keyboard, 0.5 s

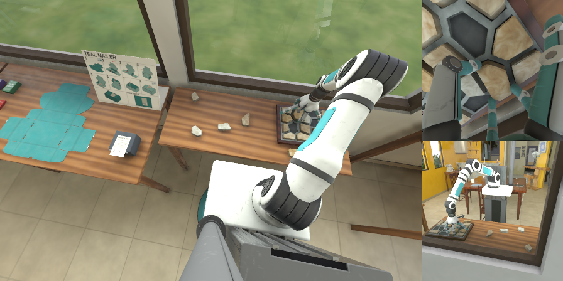R 534 846 534, 0 100 0, 29 0 96, 78, tips 0 -47 146, 111 -36 130, 28 36 146, -29 39 147, -111 -36 129. Base. Camera 894, 0 92 39, 100 0 0

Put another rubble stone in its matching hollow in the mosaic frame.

> f10 x15
